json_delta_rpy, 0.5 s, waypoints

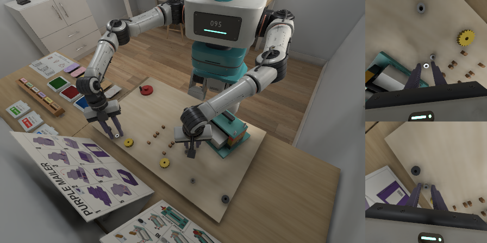R 653 -275 39, 14 14 -98, -68 73 0, 34. L 564 66 38, -18 -10 -98, 47 -88 0, 34. Base. Camera 877 203 681, -52 -29 -81, -42 91 -5

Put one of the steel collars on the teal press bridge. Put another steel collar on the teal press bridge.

{"right": {"position": {"x": 0.4, "y": 0.2, "z": -2.7}, "rotation": {"roll": -0.3, "pitch": -0.5, "yaw": 0.0}, "grip": 0.00}, "left": {"position": {"x": 0.5, "y": 0.7, "z": -3.2}, "rotation": {"roll": 0.0, "pitch": -0.1, "yaw": 0.0}, "grip": 0.00}, "base": {"forward": 0.0, "left": 0.1, "turn_left": 0.0}}
